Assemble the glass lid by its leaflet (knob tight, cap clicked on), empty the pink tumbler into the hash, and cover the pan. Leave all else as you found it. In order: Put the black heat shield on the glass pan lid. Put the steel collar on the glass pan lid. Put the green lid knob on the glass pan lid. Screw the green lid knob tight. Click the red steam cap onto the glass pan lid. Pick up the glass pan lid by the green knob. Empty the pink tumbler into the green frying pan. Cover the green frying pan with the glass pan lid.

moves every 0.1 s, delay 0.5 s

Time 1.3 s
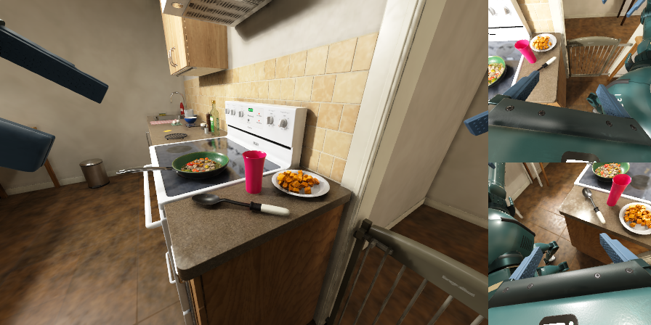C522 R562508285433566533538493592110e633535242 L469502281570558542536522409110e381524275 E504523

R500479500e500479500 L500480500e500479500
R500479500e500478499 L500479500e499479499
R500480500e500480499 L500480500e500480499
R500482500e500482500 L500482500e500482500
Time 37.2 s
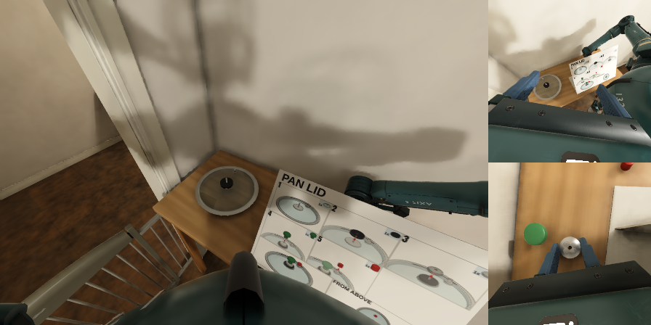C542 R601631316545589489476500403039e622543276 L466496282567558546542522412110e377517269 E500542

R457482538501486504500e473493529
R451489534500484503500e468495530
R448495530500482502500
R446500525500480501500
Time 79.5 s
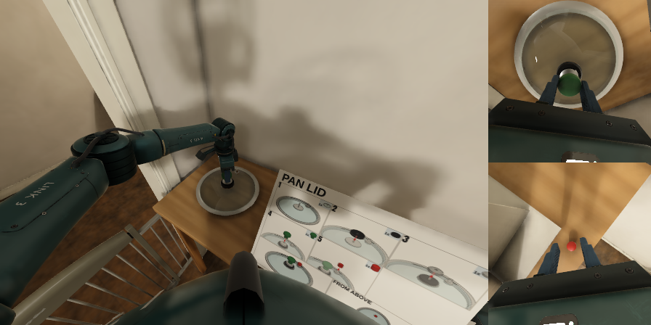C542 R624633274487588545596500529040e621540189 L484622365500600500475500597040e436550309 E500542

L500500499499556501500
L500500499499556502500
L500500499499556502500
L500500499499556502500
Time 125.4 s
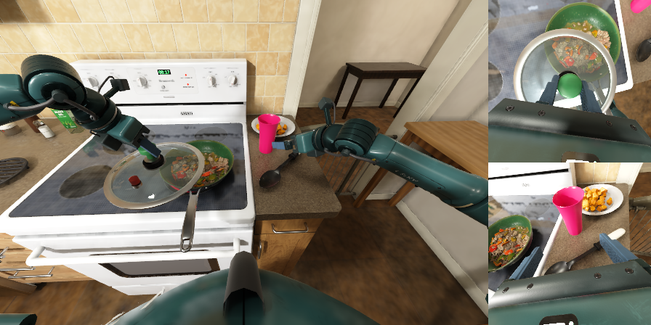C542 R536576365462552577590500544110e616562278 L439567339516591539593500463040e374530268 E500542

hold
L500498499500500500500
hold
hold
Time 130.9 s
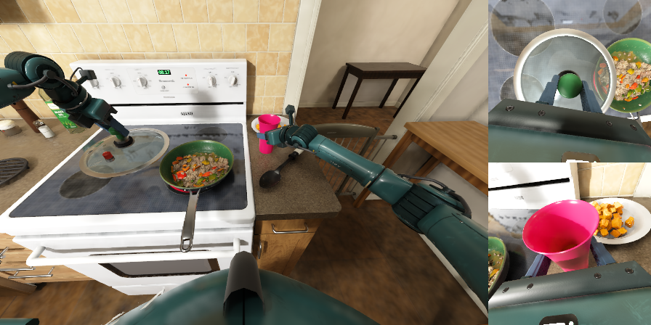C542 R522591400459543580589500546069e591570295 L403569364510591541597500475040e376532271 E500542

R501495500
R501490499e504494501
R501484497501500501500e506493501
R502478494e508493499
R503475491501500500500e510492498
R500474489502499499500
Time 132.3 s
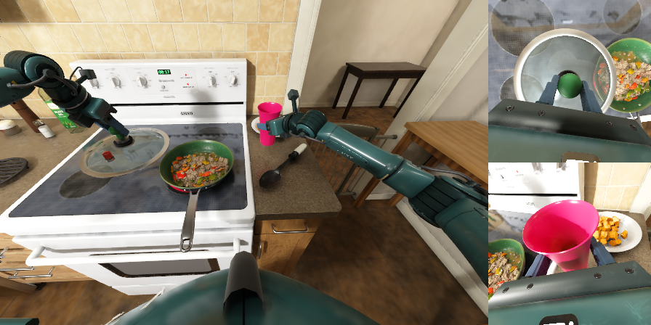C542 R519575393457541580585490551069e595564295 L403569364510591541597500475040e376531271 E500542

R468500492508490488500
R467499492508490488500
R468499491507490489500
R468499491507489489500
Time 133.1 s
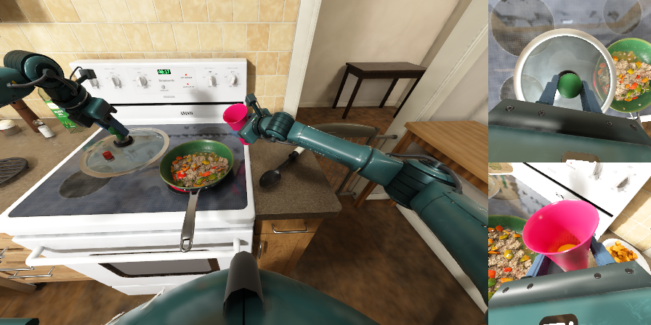C542 R491575386448540575558452566069e583560303 L403569364510591541597500475040e376531271 E500542

R486499496503495495500
R492499497502497497500
R497499498
R499499499501500499500
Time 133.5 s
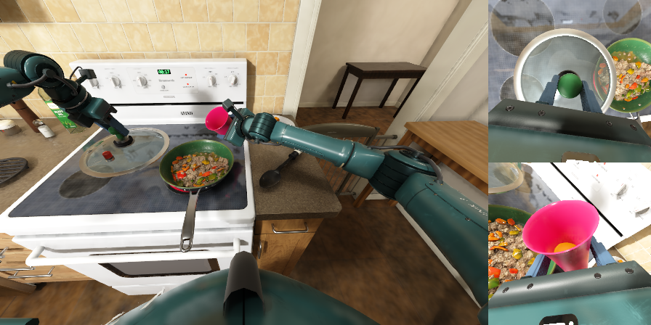C542 R479575383444541572539437567069e575557306 L403569364510591541597500475040e376531271 E500542

hold
hold
hold
hold
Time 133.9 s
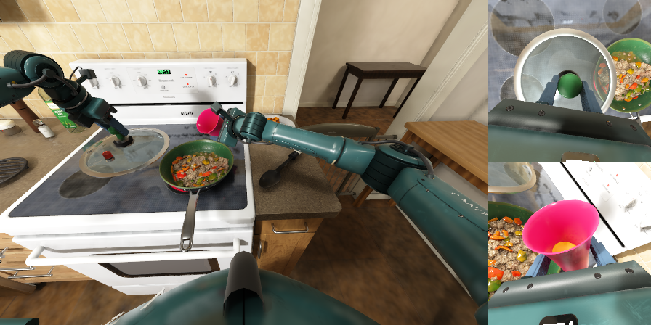C542 R475575382443542570533433567069e573555307 L403569364510591541597500475040e376531271 E500542

hold
R502499499
hold
hold
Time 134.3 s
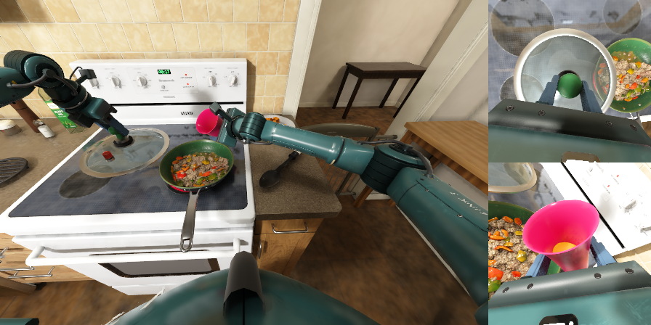C542 R474575382443542571532432566069e572555307 L403569364510591541597500475040e376531271 E500542

hold
R499500500502499498500
R498501501504497495500e498492502
R496502502507495492500
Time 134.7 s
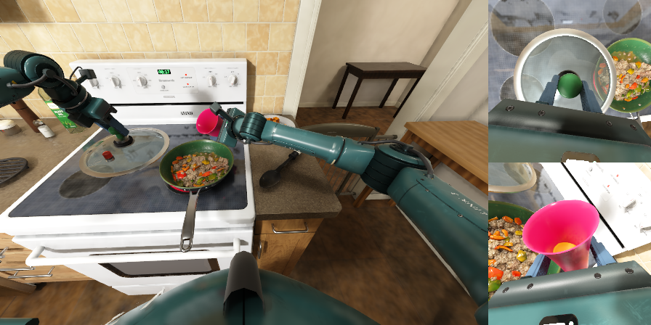C542 R475575382443542571532432566069e573555307 L403569364510591541597500475040e376531271 E500542

R495503503509493489500
R494506503510492487500
R495506503511492487500
R496506501510493488500
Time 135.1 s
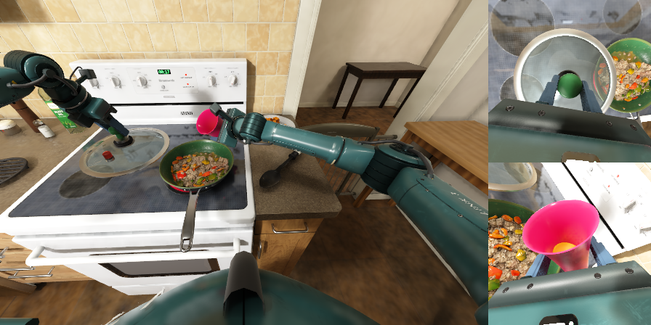C542 R474576382443542571530431566069e572555307 L403569364510591541597500475040e376531271 E500542

R497506500509493489500
R497505500509494489500
R497504500508494490500
R497502499507495491500
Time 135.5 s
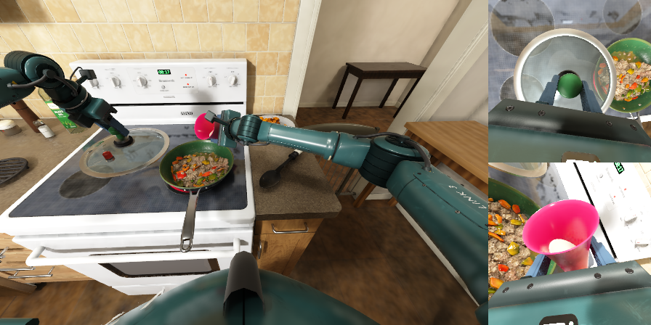C542 R472578384443542570511419558069e570551308 L403569364510591541597500475040e376531270 E500542

R498501499507495492500
R498500498507495492500
R498500499507495492500
R497499498506495492500
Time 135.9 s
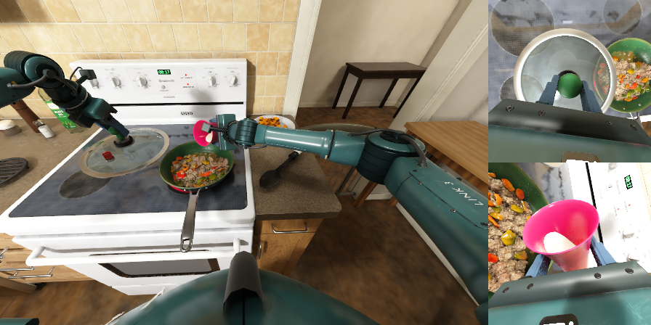C542 R470581384443542570490411545069e567548309 L403569364510591541597500475040e376531270 E500542

R497499498506495492500
R497499498507495493500
R497500498507496492500
R497500498507495492500
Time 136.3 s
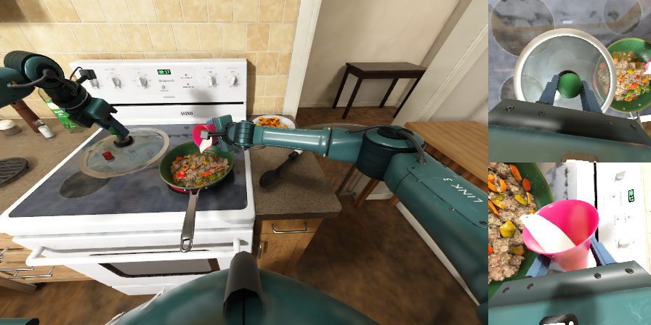C542 R469582384443542570478410536069e566547310 L403569364510591541597500475040e376531270 E500542

R496499497507495492500
R497500497507494491500
R496500496508494489500e494489501
R495501496510493488500e492487501
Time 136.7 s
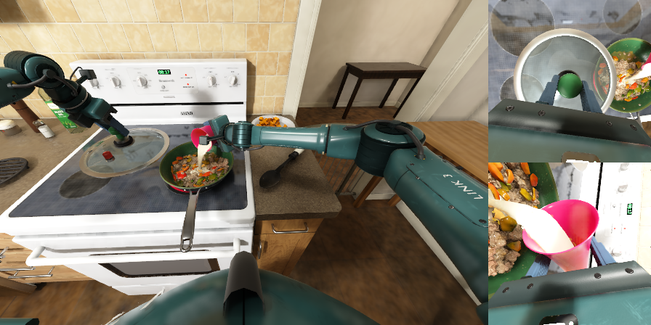C542 R468582384443542570465410526069e565544310 L403569364510591541597500475040e376531271 E500542

R493501494511492487504e492487501
R494500493512491485500e493487500
R494499493513490483500
R494497493512491485500
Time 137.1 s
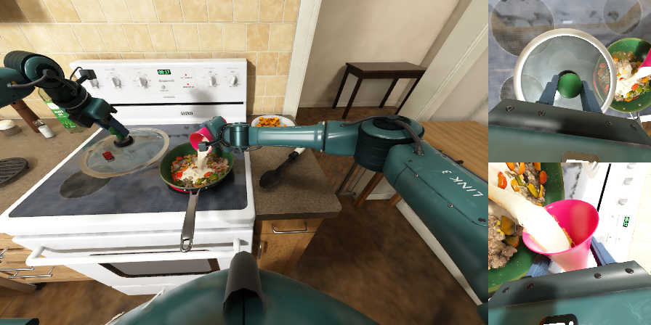C542 R466582383443542570450414511069e563541310 L403569364510591541597500475040e376531271 E500542

R495497494510493488500
R497498496506495492500
R499498499502498497500
R503498502496503505500
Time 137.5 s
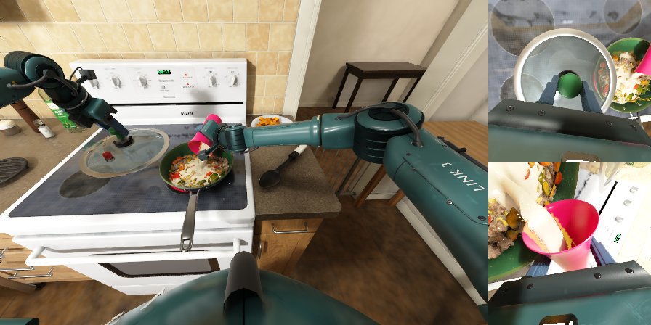C542 R463583380443542570432427489069e559535311 L403569364510591541597500475040e376531271 E500542

R506497504491507512500
R509496507484512520500
R512495509479516526500
R515494510476518530500
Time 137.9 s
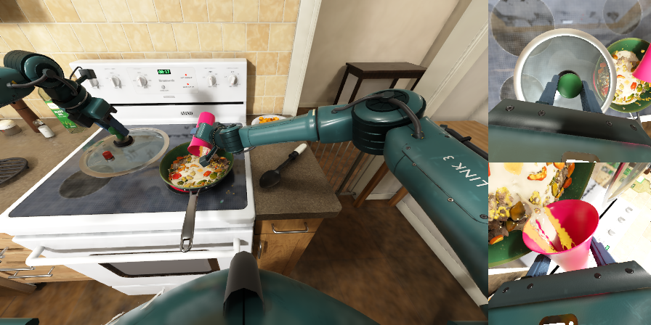C542 R461582378443542570425438477068e557531310 L403569364510591541597500475040e376531271 E500542

R519493509476519531500 L502497499
R527490507476519530500e526516496 L509498499
R536487507476518530500e532512494 L519499499
R544486507477518530500e538510491 L536500500
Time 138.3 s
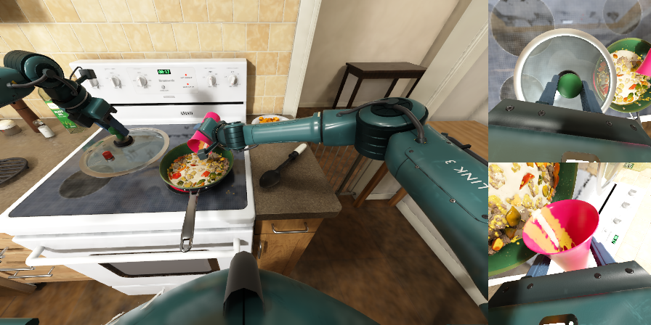C542 R464581381443543570439421498068e560534311 L403569364510591541597500475040e376531271 E500542

R548488509479519529500e537513489 L549501500501501499500
R548492511480520529500e532517488 L558502500
R547496514481521529500 L559502500
R545500515481522529500 L559502500
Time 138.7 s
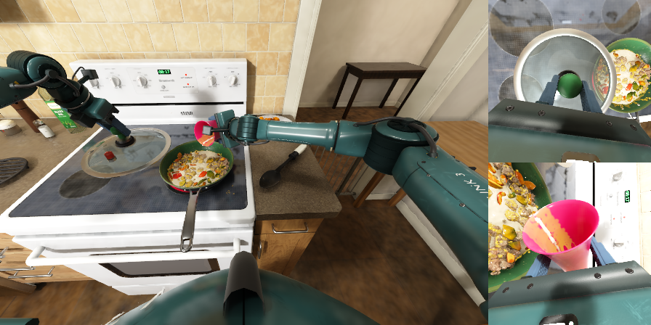C542 R476577385443543570490412546068e573544309 L407570364510591541597501475040e376531271 E500542

R545503516482523528500 L558503500
R545503516482523528500 L556504500e525495526
R544504516483523527500 L551505499e524497523
R536510513485519523500 L538507499e519500517
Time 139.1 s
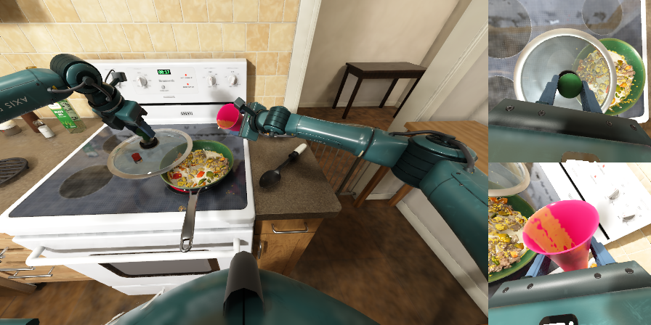C542 R493573389445541573535432565068e584549305 L426571364511590541597500474040e380531277 E500542

R526518509489514517500 L524510499e513501511
R515526505494508510500 L511511500
R506529502498504504500 L505510499
R501526500 L502509499
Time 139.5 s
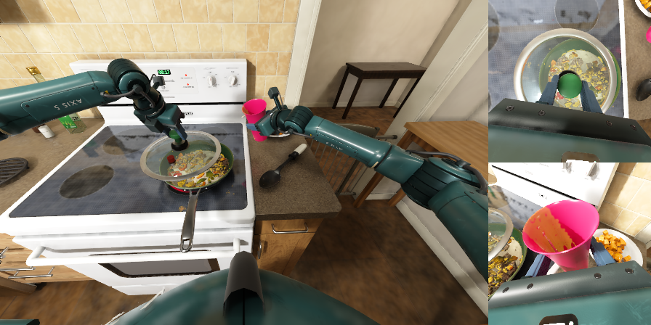C542 R512574396453541579577474559068e591558300 L450574364511591541597500474040e389530288 E500542

R499518499 L501507499
R500511499 L499505499
R500506499 L499503499
hold
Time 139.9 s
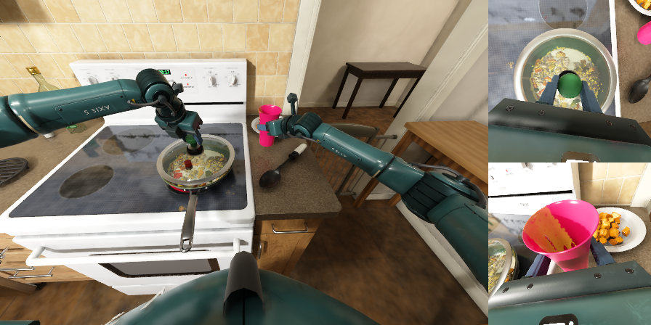C542 R522583400458542580589500546068e593564297 L460579364511591541597500474040e395530294 E500542

hold
hold
R500500500500500500530 L500499499500500499526
L501501500
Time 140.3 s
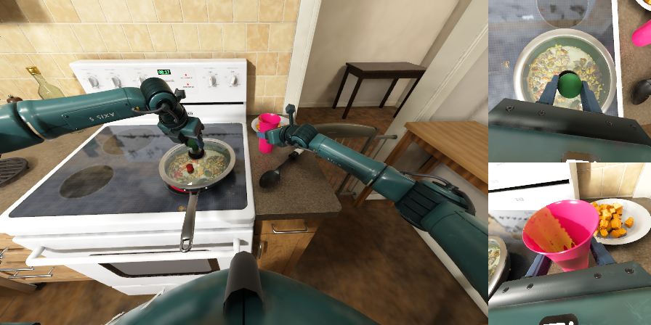C542 R522590400459542581589500545068e592569295 L460582364511591541597500474040e396532294 E500542

hold
L500502500
hold
hold
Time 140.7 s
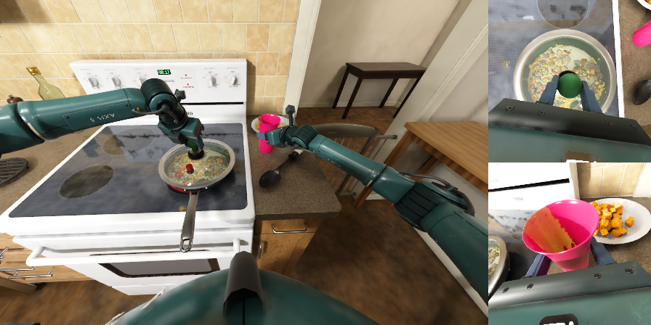C542 R522591400459542581589500545070e591569295 L460583364511591541597500474040e396532294 E500542

hold
R502499495 L500498499
R506496488e513498494 L499495497
R512493478 L498488494
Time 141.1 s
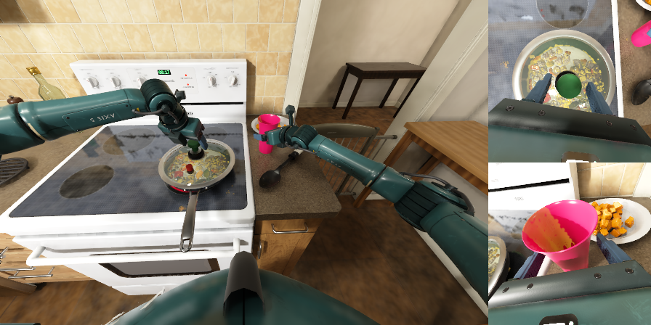C542 R522591400459542581589500545098e591569296 L460583364511590541597500474066e396532294 E500542

R517489468 L497479490
R519489461500499500500 L494472484
R520488460 L491469477
R518489464 L488468473
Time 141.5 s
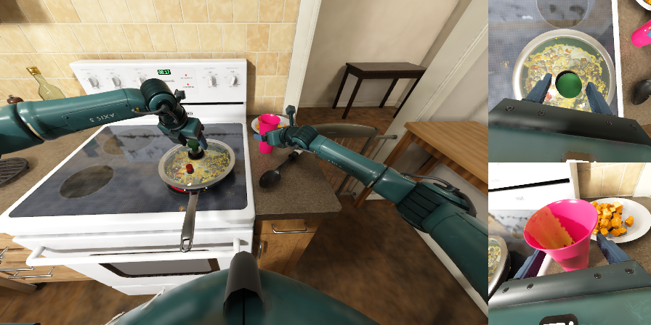C542 R523590397459542581589500545098e594569294 L460582364511590541597500474066e395532294 E500542

R514492472 L487467471
R508496483e514494488 L488471474
R503498493 L491478480
L495488489
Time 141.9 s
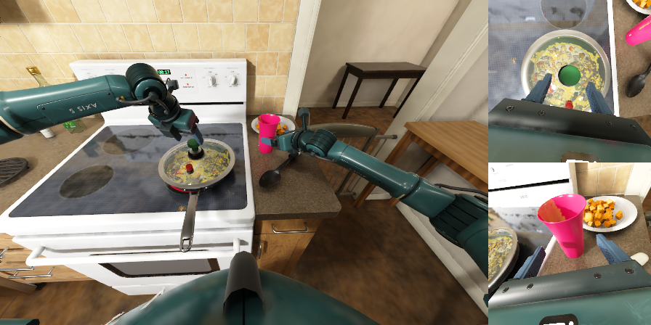C542 R530586384459542581589500546098e603569287 L458573359511590541597500474066e393529291 E500542

L498495496
hold
L500500500
R500500500
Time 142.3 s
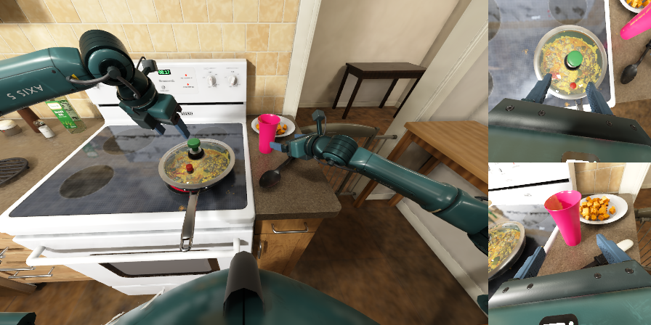C542 R535583374459542581589500546098e613567279 L453560347511590542597500474066e386525284 E500542

hold
hold
hold
hold
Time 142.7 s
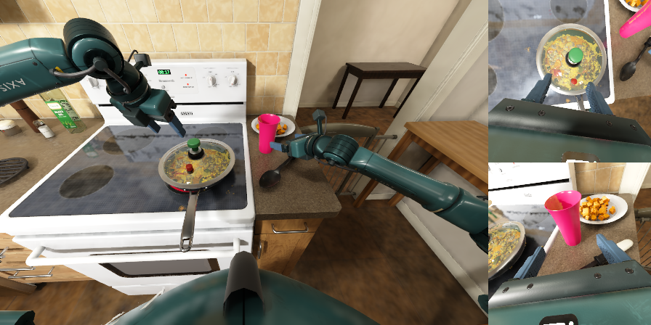C542 R535583374458542581589500546098e613567279 L452558345511590541597500474066e384524282 E500542

hold
hold
hold
hold
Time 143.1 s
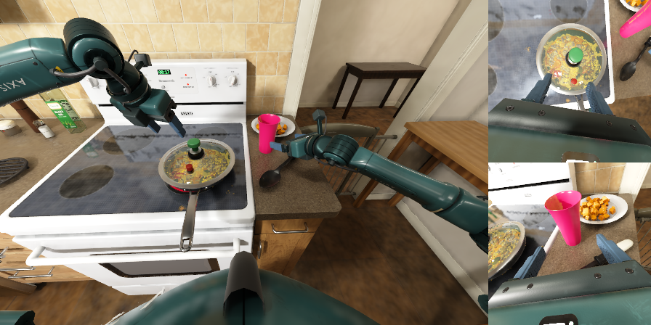C542 R535583374458542581589500546098e613567279 L452558345511590541597500474066e384524282 E500542

hold
hold
hold
hold
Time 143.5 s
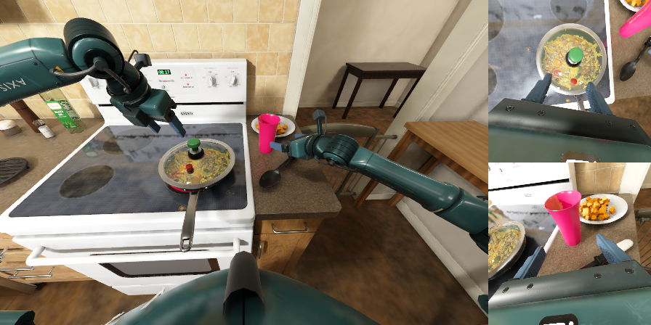C542 R535583374458542581589500546098e613567279 L452558345511590541597500474066e384524282 E500542

hold
hold
hold
hold
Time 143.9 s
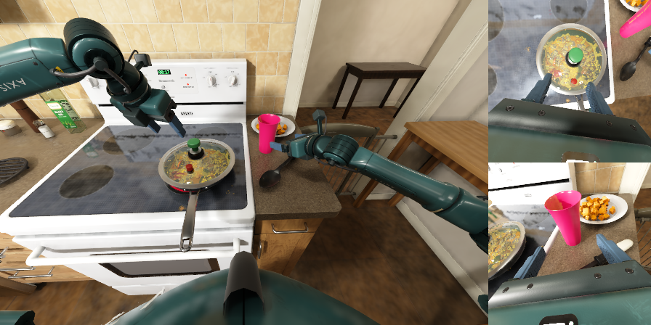C542 R535583374458542581589500546098e613567279 L452558345511590541597500474066e384524282 E500542

hold
hold
hold
hold
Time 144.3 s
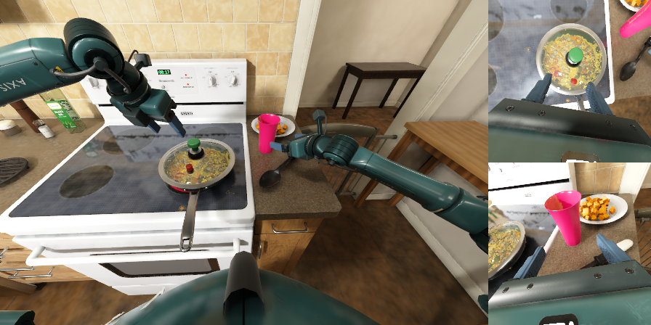C542 R535583374458542581589500546098e613567279 L452558345511590541597500474066e384524282 E500542

hold
hold
hold
hold
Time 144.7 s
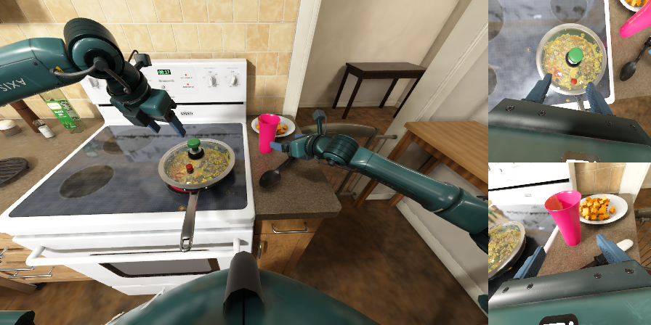C542 R535583374458542581589500546098e613567279 L452558345511590541597500474066e384524282 E500542

done
